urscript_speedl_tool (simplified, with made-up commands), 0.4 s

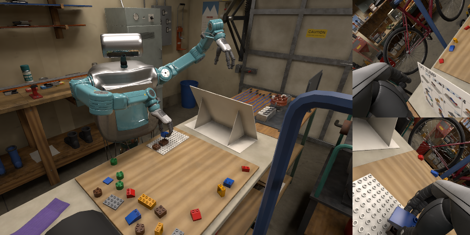R -56 576 957, 0 100 0, 80 0 -60, 25, tips 15 26 124, 24 66 125, 6 66 125. L 262 250 1160, 0 100 0, -52 0 85, 96, tips 15 12 123, 21 -106 124, 4 -106 125. Base. Camera 657, 0 45 89, 100 -1 0

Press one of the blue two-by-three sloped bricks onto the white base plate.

right: speedl(in_tool([0.055, 0.010, 0.036, 0.00, 0.01, 0.11]), a=5)
right: rq_move(227)
right: set_thumb([0.000, 0.000, 0.000])
right: set_index([0.000, 0.000, 0.000])
right: set_middle([0.000, 0.000, 0.000])
left: speedl(in_tool([0.000, 0.000, 0.000, 0.00, 0.00, 0.00]), a=5)
left: rq_move(0)
left: set_thumb([0.000, 0.000, 0.000])
left: set_index([0.000, 0.000, 0.000])
left: set_middle([0.000, 0.000, 0.000])
set_base([0.000, 0.000, 0.000])
